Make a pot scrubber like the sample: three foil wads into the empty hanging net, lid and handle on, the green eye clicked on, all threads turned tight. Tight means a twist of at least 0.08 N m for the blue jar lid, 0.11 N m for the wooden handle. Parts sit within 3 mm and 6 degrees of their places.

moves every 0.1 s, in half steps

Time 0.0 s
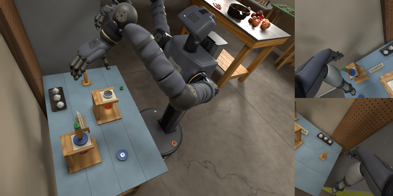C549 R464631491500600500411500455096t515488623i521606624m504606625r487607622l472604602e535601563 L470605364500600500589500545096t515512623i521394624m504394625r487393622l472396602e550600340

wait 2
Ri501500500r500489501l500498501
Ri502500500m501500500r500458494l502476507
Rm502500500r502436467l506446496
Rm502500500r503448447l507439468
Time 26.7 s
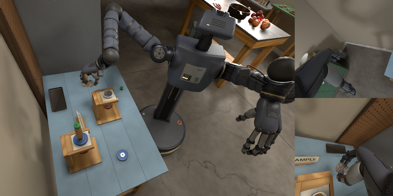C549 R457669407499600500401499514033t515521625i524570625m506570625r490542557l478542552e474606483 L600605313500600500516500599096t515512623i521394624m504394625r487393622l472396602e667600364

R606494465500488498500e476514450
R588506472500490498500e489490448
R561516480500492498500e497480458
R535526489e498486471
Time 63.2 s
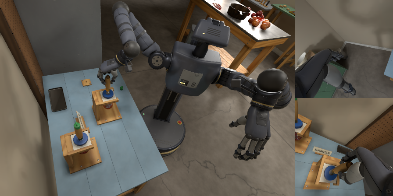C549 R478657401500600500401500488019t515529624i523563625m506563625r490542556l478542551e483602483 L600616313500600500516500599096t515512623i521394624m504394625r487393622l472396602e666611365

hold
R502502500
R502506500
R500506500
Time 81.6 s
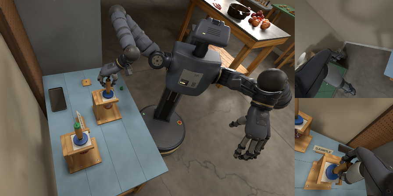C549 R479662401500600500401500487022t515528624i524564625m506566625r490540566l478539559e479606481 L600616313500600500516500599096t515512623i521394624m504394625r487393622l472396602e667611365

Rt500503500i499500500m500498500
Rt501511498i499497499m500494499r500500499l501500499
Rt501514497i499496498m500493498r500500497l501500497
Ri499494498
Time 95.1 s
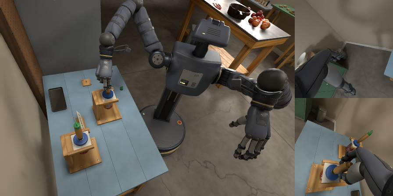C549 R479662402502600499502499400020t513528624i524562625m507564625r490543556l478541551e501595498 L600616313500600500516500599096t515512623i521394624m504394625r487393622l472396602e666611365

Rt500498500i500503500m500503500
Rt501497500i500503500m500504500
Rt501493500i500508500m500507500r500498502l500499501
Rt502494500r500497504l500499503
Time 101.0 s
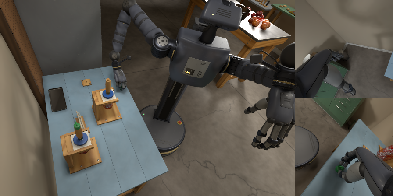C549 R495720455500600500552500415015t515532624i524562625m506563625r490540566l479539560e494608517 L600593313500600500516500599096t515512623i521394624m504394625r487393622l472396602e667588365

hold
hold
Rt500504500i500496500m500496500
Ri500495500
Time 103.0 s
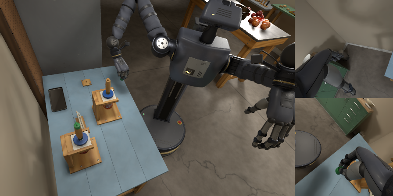C549 R496687448499600500572501430000t515540623i523553625m506553625r490541558l479540553e503587514 L600593313500600500516500599096t515512623i521394624m504394625r487393622l472396602e667588365

R501410447500452500500e484488480
R498416442500450500500r499501498l500501498e466504476
R493420439500448500500e450508465
R489424436500448498500e438512454
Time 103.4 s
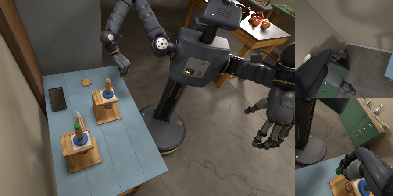C549 R495668435499600500593501463000t515540623i523553625m506553625r490542556l478541551e497585508 L600593313500600500516500599096t515512623i521394624m504394625r487393622l472396602e667588365

R486426434500448498500t501512496r500502499
R482426433500448500500
R480426432500448500500
R476428431500448498500e432526416
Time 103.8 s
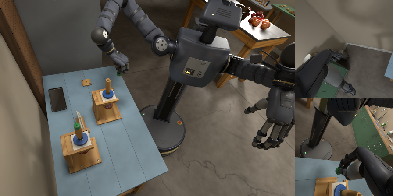C549 R491652420499600500600501502000t515540624i523553625m506553625r490543556l478542551e482589494 L600593313500600500516500599096t515512623i521394624m504394625r487393622l472396602e667588365

R470430432500450498500e436530409
R465438435498456498500e444536408
R464446439498462500500e456534411
R466460450500468500500e474512421
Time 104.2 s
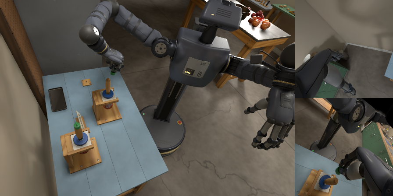C549 R484639407500600500594501533000t515540624i523553625m506553625r490543556l478542551e470596474 L600593313500600500516500599096t515512623i521394624m504394625r487393622l472396602e667588365

R468478460500476500500e495478436
R478502471500484500500e503476458
R489526485500492500500e498498479
R495528495t500511496
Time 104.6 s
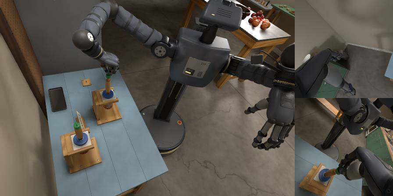C549 R480640402500600500590500543000t515540624i523553625m506553625r490543556l478542551e470593464 L600593313500600500516500599096t515512623i521394624m504394625r487393622l472396602e667588365

hold
hold
hold
R502500500
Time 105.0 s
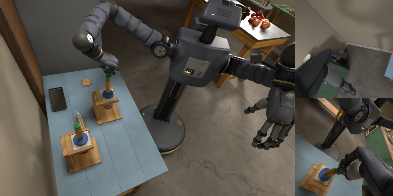C549 R480641401500600500590500543000t514540624i523553625m506553625r490543556l478542551e469594464 L600593313500600500516500599096t515512623i521394624m504394625r487393622l472396602e666588365

hold
R498500500500500498500
R498500500508502493500
R496500499514504491500
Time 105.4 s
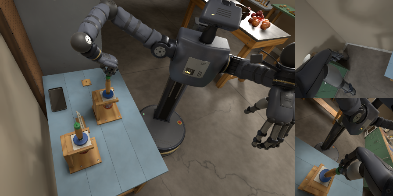C549 R479641402503600504591495542000t514540624i523553625m506553625r490543556l478542551e469594462 L600593313500600500516500599096t515512623i521394624m504394625r487393622l472396602e666588365

R496498499517506489500
R496498499515506489500
hold
R500500502502500498500
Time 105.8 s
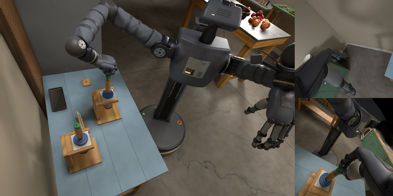C549 R479641402509599512591487538000t514540624i523553625m506553625r490543556l478542551e469593458 L600593313500600500516500599096t515512623i521394624m504394625r487393622l472396602e666588365

hold
R500500500
hold
hold
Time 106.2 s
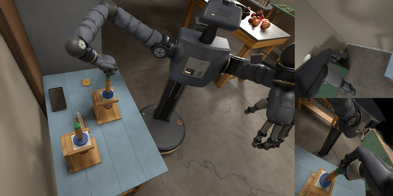C549 R479641402509599513591487538000t514540624i523553625m506553625r490543556l478542551e469592458 L600593313500600500516500599096t515512623i521394624m504394625r487393622l472396602e666588365

R500504500
R500508500
R500508500
R500506500
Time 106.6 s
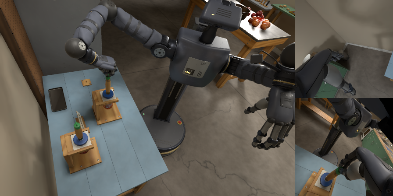C549 R479643402509599513591487538000t514540624i523553625m506553625r490543556l478542551e469593458 L600593313500600500516500599096t515512623i521394624m504394625r487393622l472396602e666588365

R500504500
R500504500
R500506500
R500508500
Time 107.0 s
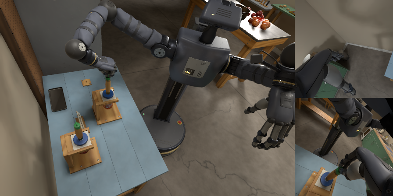C549 R479644402509599513591487538000t514540624i523553625m506553625r490543556l478542551e469593458 L600593313500600500516500599096t515512623i521394624m504394625r487393622l472396602e666588365

R500508500
R500508500
R500508500
R502506500
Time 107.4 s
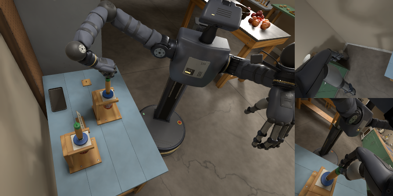C549 R479646402509599513591487538000t514540624i523553625m506553625r490543556l478542551e469594458 L600593313500600500516500599096t515512623i521394624m504394625r487393622l472396602e666588365

R502504500
hold
R500500500
hold
R500500500498498500500
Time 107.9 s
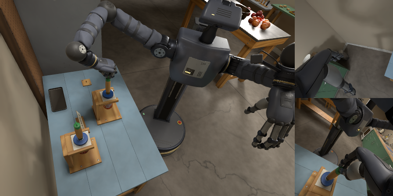C549 R479646402509599512591487539000t514541624i523553625m506553625r490543556l478542551e469594458 L600593313500600500516500599096t515512623i521394624m504394625r487393622l472396602e666588365

R502500502493498505500
R502502502485498511500
R502502502483498513500t499510496i499493497
R501504504485498511500
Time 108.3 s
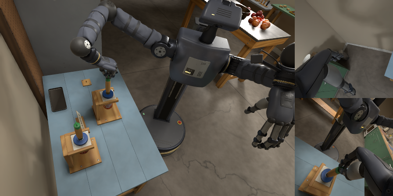C549 R479646402503600504591496541000t514540624i523553625m506553625r490543556l478542551e468596462 L600593313500600500516500599096t515512623i521394624m504394625r487393622l472396602e666588365

R500508502492500507500
R500512500498500502500
R498518498
R498524500t501511496i499495498m500494497
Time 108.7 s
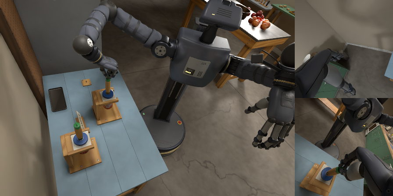C549 R479647402500600499591501541000t513540623i524551625m506553625r490543556l478542551e468597465 L600593313500600500516500599096t515512623i521394624m504394625r487393622l472396602e667588365

R498528500t503513496i498494498m500495497
R497532497
R497534497
R497538497
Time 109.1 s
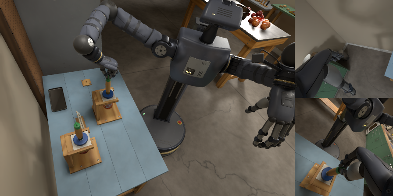C549 R479647402499600499591502541000t513539623i523551625m506552624r490543556l478542551e468597465 L601593314500600500516500599096t515512623i521394624m504394625r487393622l472396602e667588365

hold
hold
R497532495t502510498i499496499m500497499
R497526495t501503500i500499500m500499500
R497520497t500499500i500501500m500501500
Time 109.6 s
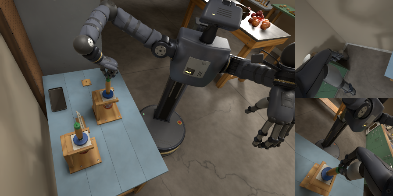C549 R479647402499600499591501541000t514540624i523552625m507553625r490543556l478542551e468597465 L601593314500600500516500599096t515512623i521394624m504394625r487393622l472396602e667588365

R497512497t499497500i500502500m500502500
R498506498t499495500i500503499m500503499
R498496500t499494500i500505499m500505499
R500480500t500486501i500513500m500511500r500499502l501498503
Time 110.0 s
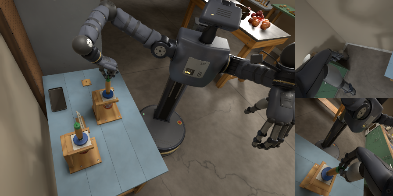C549 R479646402500600500591500541007t513535623i523556624m506557624r490543556l478541551e468597465 L600593313500600500516500599096t515512623i521394624m504394625r487393622l472396602e666588365

R502462500t501490501i500511501m500510501r500498506l501498505
R512458509500502500500t502494501r500498504l500499504e515468507
R529462518r500498506l500499502e522458519
R554468534500504500500r500499505l500500502e524468540
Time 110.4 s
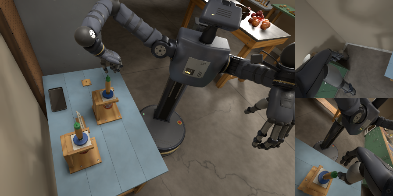C549 R483637405500600500592500540024t515527624i523566625m506566625r490540562l478539555e472590467 L600593313500600500516500599096t515512623i521394624m504394625r487393622l472396602e666588365

R576476547e523480556
R589492552r500500502
R591506550r500500501l500500502
R574512538500498500500r500500501
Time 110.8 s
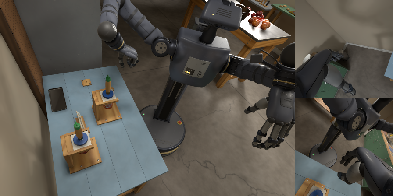C549 R502636416499600499592501539024t515527624i523566625m506566625r490540565l478539558e477586479 L600593313500600500516500599096t515512623i521394624m504394625r487393622l472396602e666588365

R552512523500496500500
R528508510502496498500l501500501
Rl501500501
R500502500500500498500
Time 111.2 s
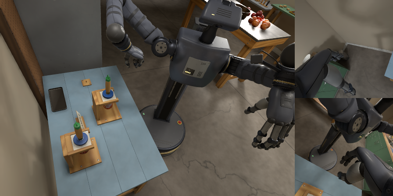C549 R507638418499600500591500541024t515527624i523566625m506566625r490540566l479539559e478586481 L600593313500600500516500599096t515512623i521394624m504394625r487393622l472396602e666588365

hold
hold
hold
hold
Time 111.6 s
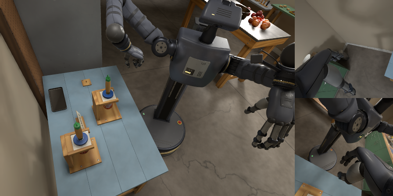C549 R507638418500600500591500541024t515527624i523566625m506566625r490540566l479539559e478586481 L600593313500600500516500599096t515512623i521394624m504394625r487393622l472396602e666588365

hold
hold
hold
hold
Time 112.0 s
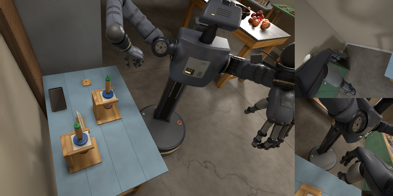C549 R507638418500600500591500541024t515527624i523566625m506566625r490540566l479539559e478586481 L600593313500600500516500599096t515512623i521394624m504394625r487393622l472396602e667588365

done
